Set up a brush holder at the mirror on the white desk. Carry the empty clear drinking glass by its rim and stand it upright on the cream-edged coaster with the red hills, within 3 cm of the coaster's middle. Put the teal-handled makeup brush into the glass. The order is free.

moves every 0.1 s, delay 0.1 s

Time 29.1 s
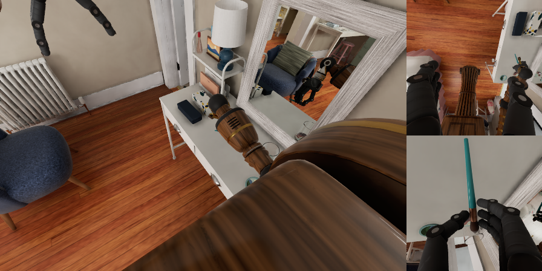C551 R537674395542589516535468588015t500482644i523514646m500514646r477514646e552630311 L424551365500600500584500554126t500576645i523426647m500426647r477426647e435516284

R535477490499480482500
R534477491499481482500
R534477491499481481500
R533478490499481481500
R533479490498482480500
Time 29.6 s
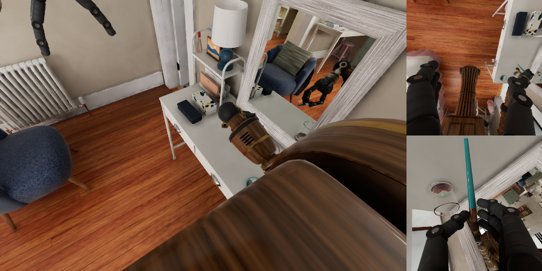C551 R557661390560572535488465593015t500482644i523514646m500514646r477514646e568632301 L424551365500600500584500554126t500576645i523426647m500426647r477426647e435516284

R532481490498483480500
R531483490498483480500
R530486490497483479500
R528488490497485479500
R525491491497487481500
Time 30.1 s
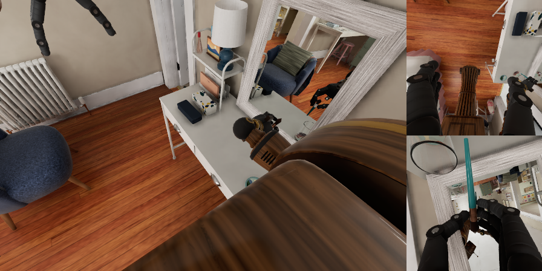C551 R574651385569549554447482583015t500482644i523514646m500514646r477514646e589627290 L424551365500600500584500554126t500576645i523426647m500426647r477426647e435516284

R521494493497489483500
R515497495498492488500
R510499497499495492500
R505499498
R501500499500499499500
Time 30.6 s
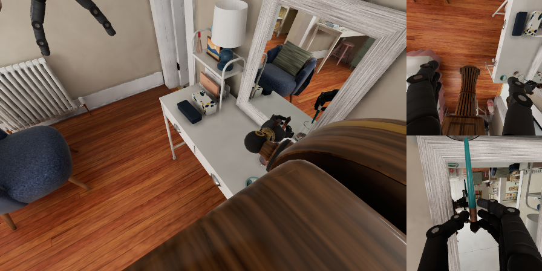C551 R583648382569534564432500574015t500482644i523514646m500514646r477514646e602620284 L424551365500600500584500554126t500576645i523426647m500426647r477426647e435516284

hold
hold
R500507499
R499515499
R497522498
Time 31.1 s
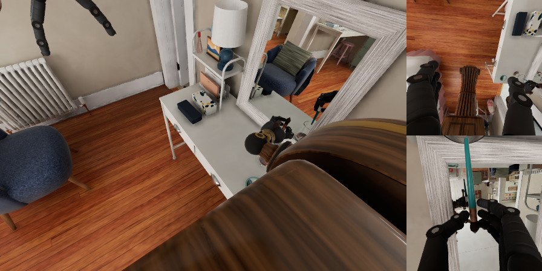C551 R583651382569534564432500573015t500482644i523514646m500514646r477514646e602620283 L424551365500600500584500554126t500576645i523426647m500426647r477426647e435516284

R495528497
R495532496
R496532496
R497527497
R498521498
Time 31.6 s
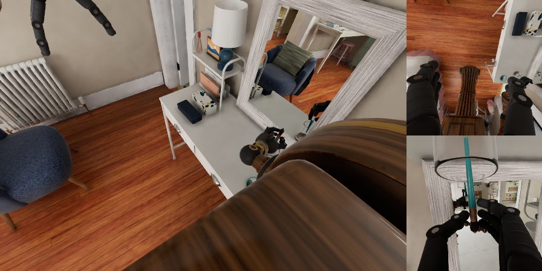C551 R581667380569534564432500573015t500482644i523514646m500514646r477514646e591629276 L424551365500600500584500554126t500576645i523426647m500426647r477426647e435516284

R499514498
R500509499t500510497i500493498m500493498r500493498
R500504500t500504499i500498499m500498499r500498499
R500501500t500499500i500501500m500501500r500501500
Rt500498500i500502500m500502500r500502500
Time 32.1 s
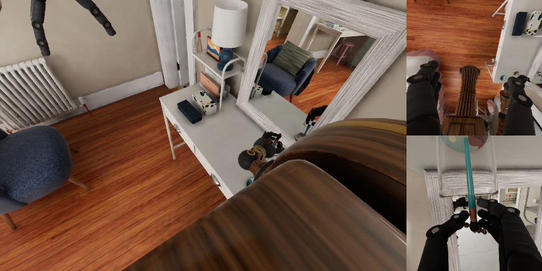C551 R580673380569534564432500573016t500481645i523514646m500514646r477514646e587632274 L424551365500600500584500554126t500576645i523426647m500426647r477426647e435516284

Rt500497500i500503500m500503500r500503500
Rt500496500i500504500m500504500r500504500
Rt500488500i500514500m500514500r500514500
Rt500480500i500519500m500519500r500520500
Rt500474500i500526500m500522500r500526500
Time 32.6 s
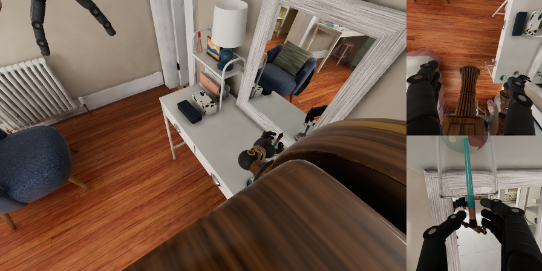C551 R580673380569534564432500573033t500473645i523524647m500524647r477524646e587632274 L424551365500600500584500554126t500576645i523426647m500426647r477426647e435516284

Rt500472500i500528500m500527500r500528500
Rt500471500i500528500m500526500r500528500
Rt500470500i500528500m500531500r500528500
Rt500478499i500517500m500519500r500517500
Rt500488499
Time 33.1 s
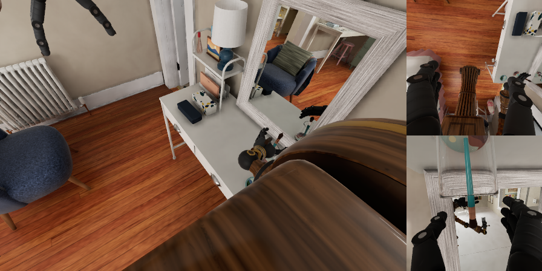C551 R580673380569534564432500573115t500432646i523566647m500565648r477566647e587632274 L424551365500600500584500554126t500576645i523426647m500426647r477426647e435516284

Rt500495499i500506499m500506499r500506499
hold
R498496497
R494491495i500501500
R489485490
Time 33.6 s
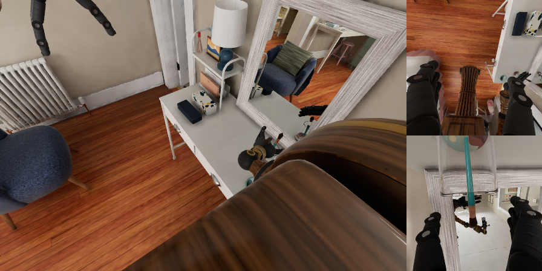C551 R579672379569534564432500573126t500424645i523574646m500574646r477574646e587632274 L424551365500600500584500554126t500576645i523426647m500426647r477426647e435516284

R485480485
R480476481
R476474477
R475475476
R477479478
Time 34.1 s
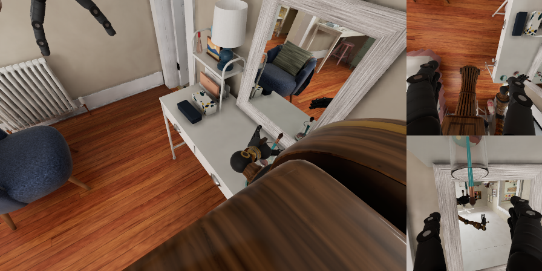C551 R569660370569534564432500573126t500424645i523574646m500574646r477575646e584634267 L424551365500600500584500554126t500576645i523426647m500426647r477426647e435516284

R481484482
R486488487
R492493493
hold
R500500500
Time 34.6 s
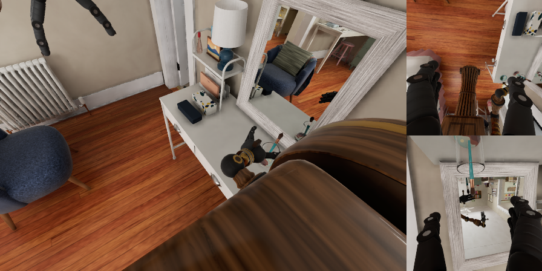C551 R561653363569534564432500573126t500424645i523574646m500574646r477575646e574637258 L424551365500600500584500554126t500576645i523426647m500426647r477426647e435516284

hold
hold
hold
hold
hold
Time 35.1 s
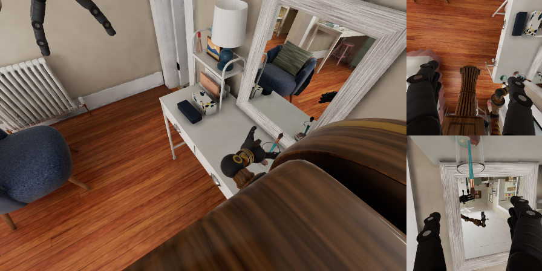C551 R561653363569534564432500573126t500424645i523574646m500574646r477575646e573637258 L424551365500600500584500554126t500576645i523426647m500426647r477426647e435516284

hold
hold
hold
hold
hold
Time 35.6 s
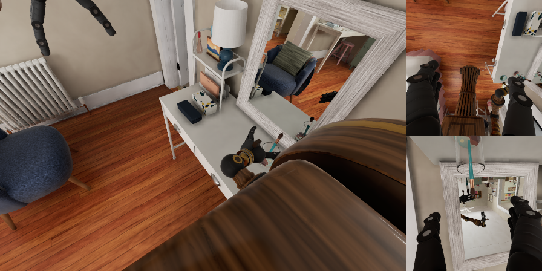C551 R561653363569534564432500573126t500424645i523574646m500574646r477575646e573637258 L424551365500600500584500554126t500576645i523426647m500426647r477426647e435516284

hold
hold
hold
hold
hold
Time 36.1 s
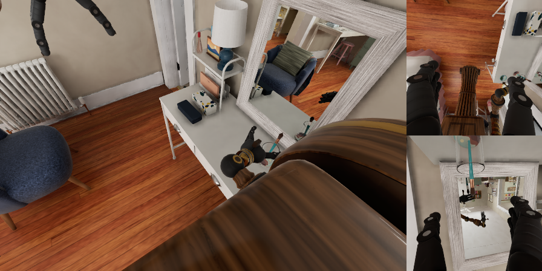C551 R561653363569534564432500573126t500424645i523574646m500574646r477575646e573637258 L424551365500600500584500554126t500576645i523426647m500426647r477426647e435516284

done
